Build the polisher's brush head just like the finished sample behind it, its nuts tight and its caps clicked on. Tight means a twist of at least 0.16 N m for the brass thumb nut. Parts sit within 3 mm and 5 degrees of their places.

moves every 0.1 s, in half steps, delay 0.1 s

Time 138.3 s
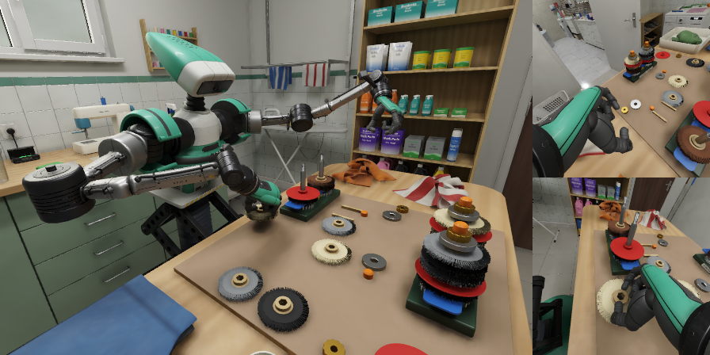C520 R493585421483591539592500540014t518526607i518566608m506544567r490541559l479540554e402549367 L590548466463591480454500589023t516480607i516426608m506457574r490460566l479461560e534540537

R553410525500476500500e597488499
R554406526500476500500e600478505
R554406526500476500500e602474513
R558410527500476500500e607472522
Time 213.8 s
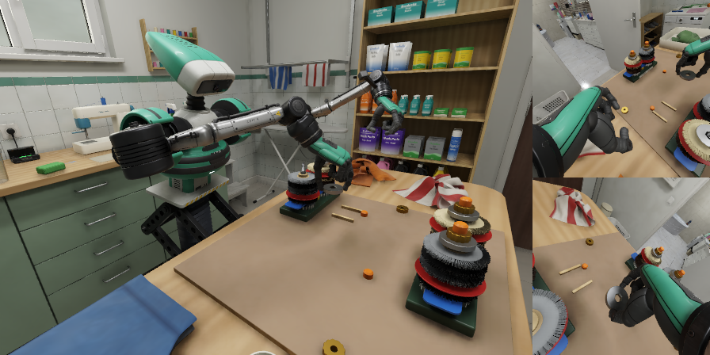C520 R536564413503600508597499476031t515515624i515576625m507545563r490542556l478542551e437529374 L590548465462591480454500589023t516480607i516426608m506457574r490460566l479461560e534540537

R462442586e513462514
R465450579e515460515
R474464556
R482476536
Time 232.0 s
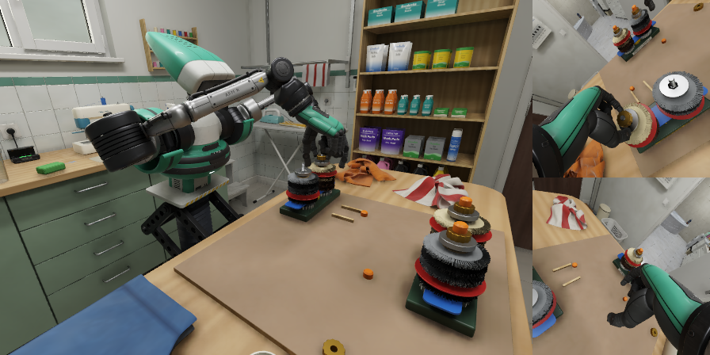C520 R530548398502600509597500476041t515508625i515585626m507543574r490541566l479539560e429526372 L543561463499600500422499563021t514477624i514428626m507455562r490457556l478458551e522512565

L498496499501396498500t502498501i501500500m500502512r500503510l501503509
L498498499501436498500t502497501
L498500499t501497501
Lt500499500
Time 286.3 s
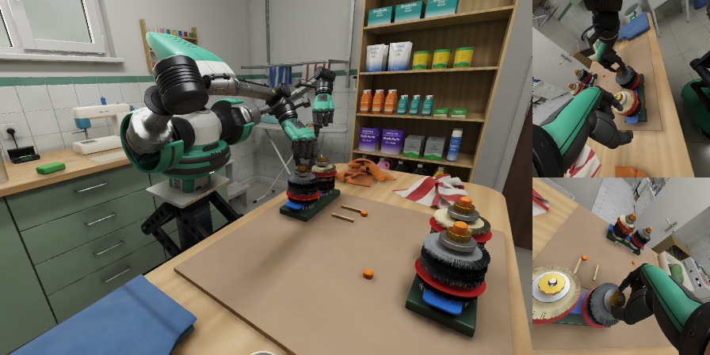C520 R524562440500600500565500424022t513521625i515570625m507545562r490543556l478542550e452502397 L544548491500600500523500597028t515483624i515424625m506456574r490459566l478461560e516528583

R498500499500386500500e433546422
R499500497499386502500i500499500
R500500500499388502500
R500502500502392501500m500500501e469556460
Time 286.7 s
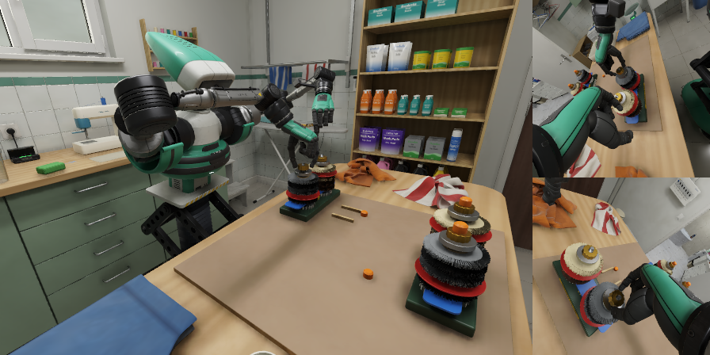C520 R524562440500600499600500507022t513521625i515570625m507545562r490543556l478542550e438514379 L544547491500600500523500597028t515483624i515424625m506456574r490459566l478461560e516528583

R501502498502394501500t501501500i500501500m500499505r500500503l500499501
R501500498502394501500t502501500m500498507r500498506l501498505e517570486
R500502500502390501500m500498507r500499504l501497505
R500502500504386502500m500500506r500498505l501499506
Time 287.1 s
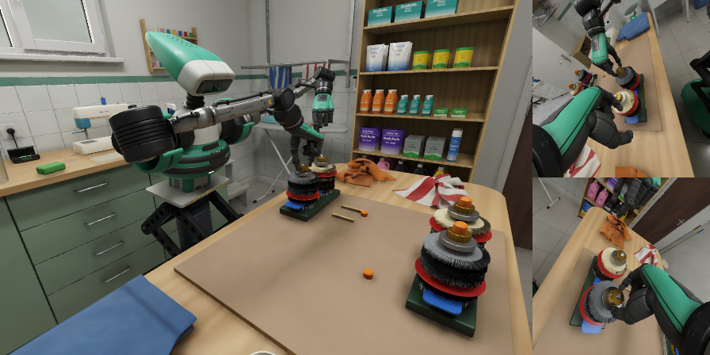C520 R524561439501600499567501574021t514521625i515571625m507543569r490542561l479540555e440527376 L544547491500600500523500597028t515483624i515424625m506456574r490459566l478461560e516527583

R499502502503384504500m500500502r500499504
R498500504501384503500m500500502r500498503
R498500504501384503500m500500502r500500502l500500502e586512564
R498500504501402503500t501506500r500500502e571494562
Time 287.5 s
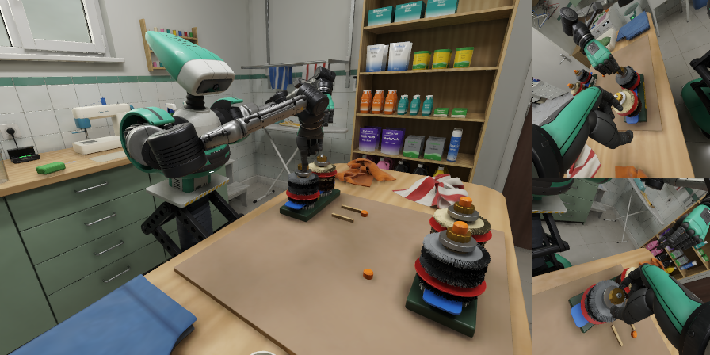C520 R524562439501600499500501600021t514521625i515572625m507543572r490540565l479540558e451533382 L544548491500600500523500597028t515483624i515424625m506456574r490459566l478461560e516527583

R499498502501446503500
Rt500506500
R496500500500500500500t500504499i500497500
R497500501500518500500t501509497i501490498m500500499r500500498l501500499
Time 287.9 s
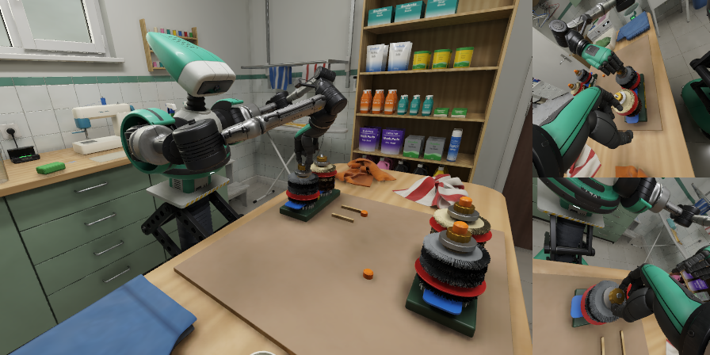C520 R524562440500600500466500594017t514525625i515572625m507543574r490540566l478539559e460532390 L544547491500600500523500597028t515483624i515424625m506456574r490459566l478461560e516528583

R500500500500562500500t502516495i502484496m500500497r500500497l501500497e454494459
R501500498500598500500t503518495i502484496
R498498499501612498500t502518495m500500497r500500497l501500497
R498498499501614498500m500500497r500500497e423476453
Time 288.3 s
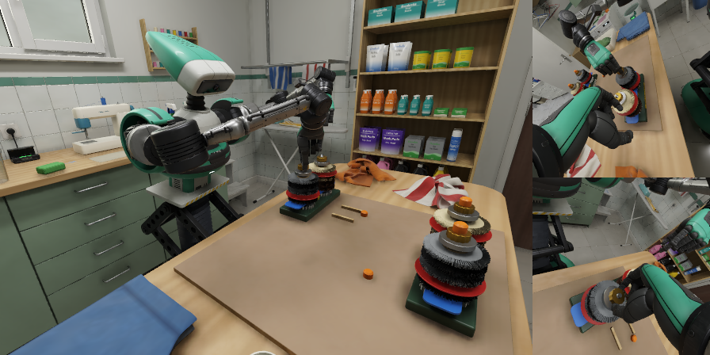C520 R524562439500600499525501597015t515526624i516569625m507544570r490540563l479539556e448531380 L544548491500600500523500597028t515483624i515424625m506456574r490459566l478461560e516527583

R500498500501612498500i502484496m500500497l500500498
R502498501501610498500m500500497r500500497l500500498e444448481
R502496501501606498500
R502496501501604498500t503518495i501485496m500500497r500501497l500501498
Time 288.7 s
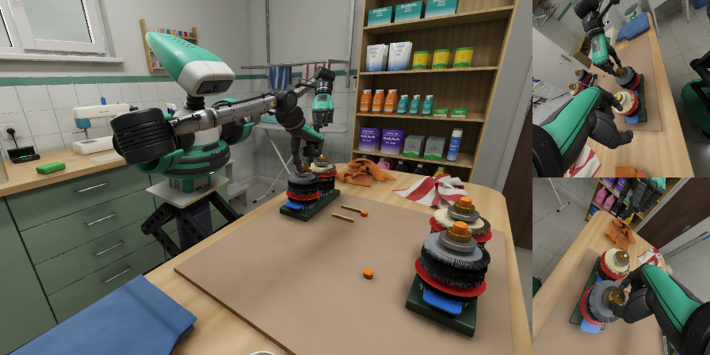C520 R523562439499600499587501550015t514526624i516569625m507544567r490540560l479539554e436521376 L544547491500600500523500597028t515483624i515424625m506456574r490459566l478461560e516528583

R502496501501606498500e503438524
R504496502501608498500
R504496502501612498500m500501498r500501498l500501498e542438553
R504496502501614498500
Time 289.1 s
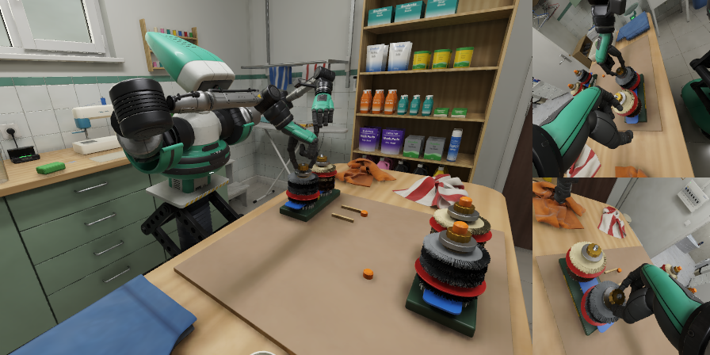C520 R523562439500600501599501485016t514525624i515568625m507544565r490541558l479540552e438512380 L544547491500600500523500597028t515483624i515424625m506456574r490459566l478461560e516528583

R504496502498616499500e567450581
R504496500497616501500i502486496r499502499l500501500
R504496500499616502500e570476589
R502496501499610502500t504515496i501489497
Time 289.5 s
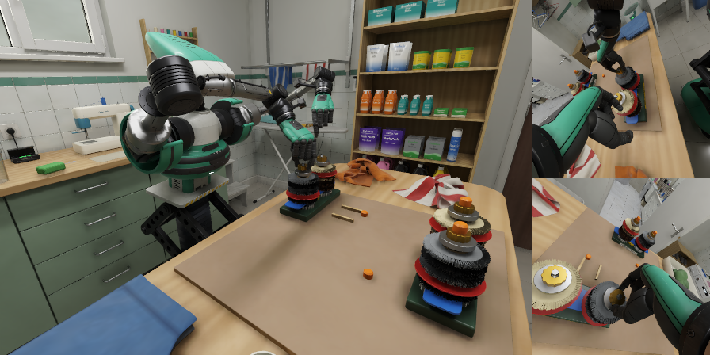C520 R523562439500600501547501412016t513525624i515568625m507545563r490543556l478542551e454502399 L544547491500600500523500597028t515483624i515424625m506456574r490459566l478461560e516528583

R502496501499572502500t502506499i500496499r500499500
R503496499499524502500t501500500i500501500r501499500l500499500
R501496498499464502500t501499500
R501496498499416502500t502499500i501501500e455498445
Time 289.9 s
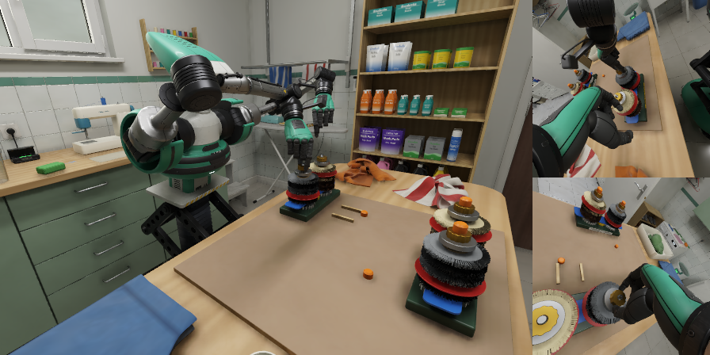C520 R524562439501600500521500402019t512523624i515569625m507545563r490542556l478542551e458502405 L544548491500600500523500597028t515483624i515424625m506456574r490459566l478461560e516528583

R498498499500392500500i500501500
R498500499500386500500
R499500497499386502500i500499500e434538420
R499500497497386501500i500499500
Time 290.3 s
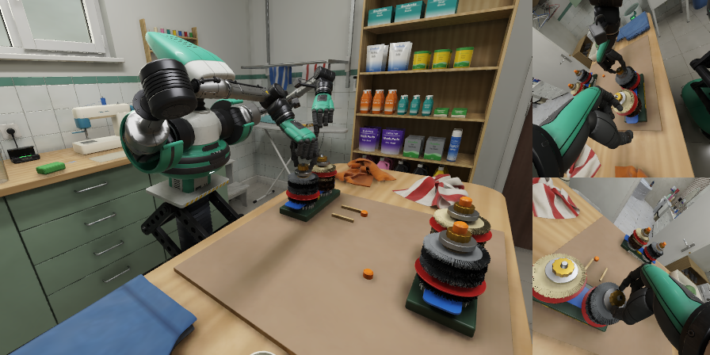C520 R524562440500600500588500453021t514521624i515570625m507545563r491542556l478541551e444506387 L544548491500600500523500597028t515483624i515424625m506456574r490459566l478461560e516528583

R500500500500386500500e444554437
R501500498500388500500t499502499
R501500498500392500500
R501502498502394501500
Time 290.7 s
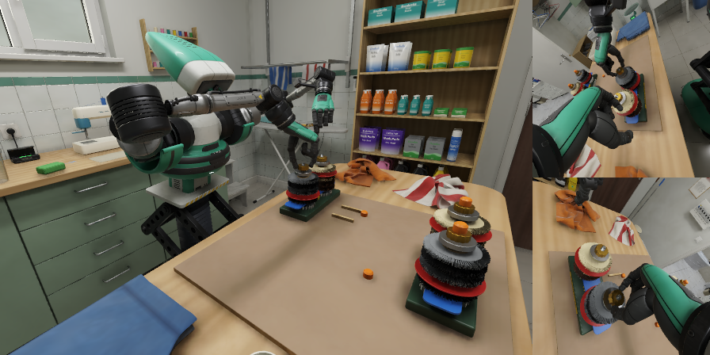C520 R524562440500600499595501531020t513522624i515569625m507545563r491542556l478541551e436518377 L544547491500600500523500597028t515483624i515424625m506456574r490459566l478461560e516528583

R501502498502394501500e522572489
R500502500502392501500t499501500
R499502502502390501500
R499500502501386503500t500500501
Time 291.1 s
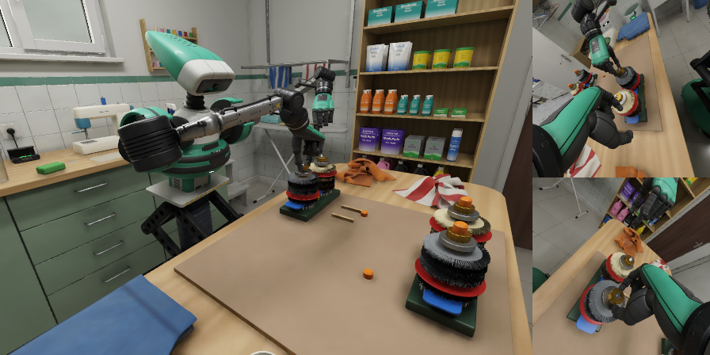C520 R524562439501600499546501589019t513523624i515571625m507545563r491542556l478541551e444530377 L544548491500600500523500597028t515483624i515424625m506456574r490459566l478461560e516527583

R499500502501384503500
R499500502502384501500e585502565
R499500502500412500500t502505500i501500500m499499511r499498510l501498509
R500498500500456500500t502506500
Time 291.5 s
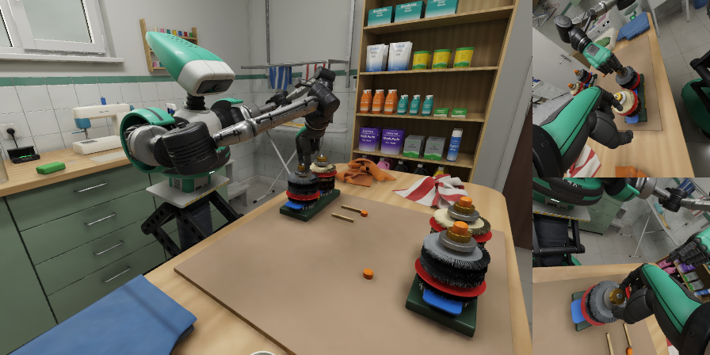C520 R524562440500600501471499596018t513524625i515571625m506544565r491541558l478540553e459533389 L544548491500600500523500597028t515483624i515424625m506456574r490459566l478461560e516528583

Rt502503500m500500509
Rt501506498i500494499m500500502l500500501
Rt501509497i501489498m500500497r500500497l501500497
Rt501507498i501491498
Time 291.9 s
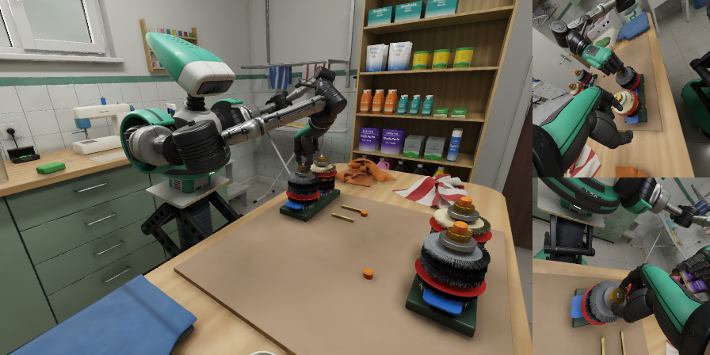C520 R524562439500600501466499594016t514526624i515571625m506543573r490540565l479539559e460533390 L544547491500600500523500597028t515483624i515424625m506456574r490459566l478461560e516528583

Rt501507499m500500497
R498498499498526499500t501508499m500500497r500500497l501500498e478490481
R498498499498570499500t501509498m500500497l501500498
R499498497500602500500i500492499m500500497r500500497l500500498
